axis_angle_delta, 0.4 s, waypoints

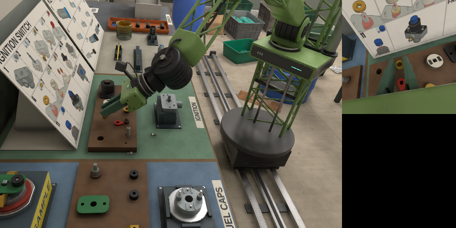R 1186 -46 55, 61 -50 -62, -66 -75 -5, 20. Base. Camera 1558 520 559, -62 -51 -59, -69 71 11

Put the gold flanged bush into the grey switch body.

position: -3.9 2.1 3.7; rotation: 0.65 -0.46 -0.61 26.6; gripper: 0.0
base: 0.0 0.0 0.0
